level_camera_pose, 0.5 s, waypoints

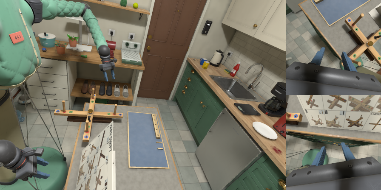R -273 735 372, 47 85 25, 48 -1 -88, 50. L -118 647 1070, 35 88 -32, -67 0 -74, 55. Camera 872, 12 57 82, 98 -21 0
R432684343547585525548499412050 L470662517535588468433500426055

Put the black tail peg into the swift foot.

R432684343547585525548500412050 L471662518535588468433500426055
